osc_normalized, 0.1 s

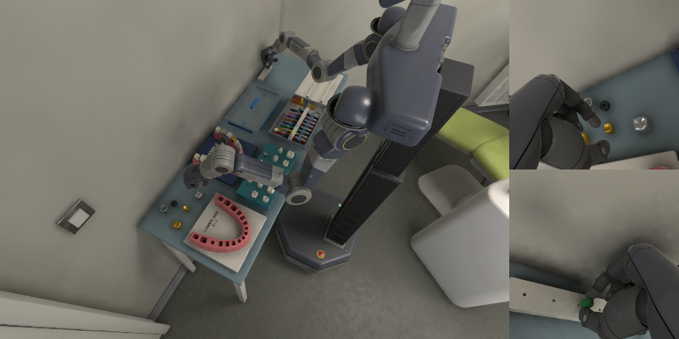R 637 -464 44, 0 0 -100, 97 -25 0, 3, tips 15 33 124, 16 59 126, 6 44 74, -10 40 66, -21 39 60. L 475 415 174, 0 0 -100, -97 -26 0, 8, tips 15 -31 124, 15 -63 125, 6 -44 75, -10 -40 66, -21 -39 60. Base. Camera 72 751 1025, 25 -48 -84, -88 -47 0

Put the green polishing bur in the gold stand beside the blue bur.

[0.000, 0.000, 0.000, 0.000, 0.000, 0.000, 0.97, 0.000, 0.000, 0.000, 0.000, -0.011, -0.006, 0.000, 0.000, 0.000, 0.000, 0.000, 0.000, 0.000, 0.000, 0.000, 0.000, 0.000, 0.000, 0.000, 0.000, 0.000, 0.83, 0.000, 0.000, 0.000, 0.000, 0.000, 0.000, 0.000, 0.000, 0.000, 0.000, 0.000, 0.000, 0.000, 0.000, 0.000, 0.000, 0.000, 0.000]
